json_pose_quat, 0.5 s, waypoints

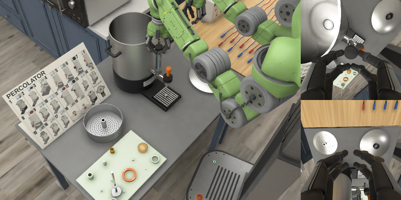R 494 -370 270, 0 0 -100, -97 26 0, 12, tips 19 -14 146, 18 14 147, -18 14 147, -18 -14 146. L 527 -49 327, 0 0 -100, -95 -30 0, 32, tips 18 24 146, 18 -24 146, -18 -7 141, -18 7 141. Base. Camera 137 813 1256, 26 -53 -81, -89 -45 1
{"right": {"position": [0.494, -0.370, 0.270], "rotation": [0.000, 0.610, -0.792, 0.002], "gripper": 0.012, "thumb": [0.019, -0.014, 0.146], "index": [0.018, 0.014, 0.147], "middle": [-0.018, 0.014, 0.147], "ring": [-0.018, -0.014, 0.146]}, "left": {"position": [0.527, -0.049, 0.327], "rotation": [0.002, 0.805, -0.593, 0.000], "gripper": 0.032, "thumb": [0.018, 0.024, 0.146], "index": [0.018, -0.024, 0.146], "middle": [-0.018, -0.007, 0.141], "ring": [-0.018, 0.007, 0.141]}, "base": [0.000, 0.000, 0.000]}

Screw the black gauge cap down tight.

{"left": {"position": [0.515, -0.061, 0.327], "rotation": [0.001, 0.992, -0.129, -0.001], "gripper": 0.034, "thumb": [0.018, 0.024, 0.147], "index": [0.018, -0.024, 0.147], "middle": [-0.018, -0.021, 0.147], "ring": [-0.018, 0.021, 0.147]}}
